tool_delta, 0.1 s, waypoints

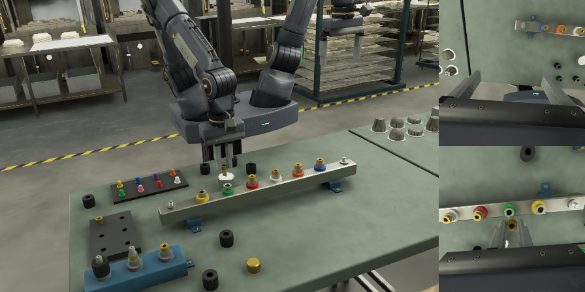R -18 461 896, -1 100 0, -94 -1 -34, 19. L 351 251 1142, 0 100 0, -94 0 -35, 110. Base. Camera 1437, -3 41 91, 100 7 0

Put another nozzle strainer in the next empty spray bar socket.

R501494503501500499492 L500501500500500500500 B500499500
